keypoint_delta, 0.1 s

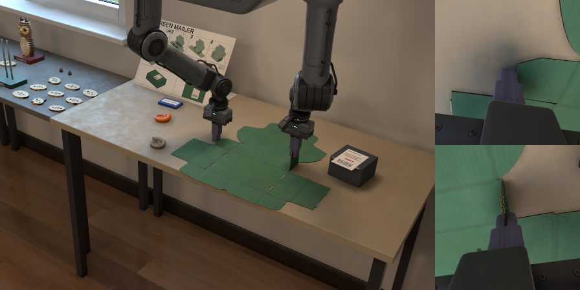R 301 908 1554, 0 100 -1, 84 -1 -54, 2. L 42 959 1725, -1 100 0, 84 1 -54, 0. Base. Camera 973, 2 50 87, 100 -5 0

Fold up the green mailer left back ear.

R499501500503499500495500505 L502492498506500498498500503 B500500500
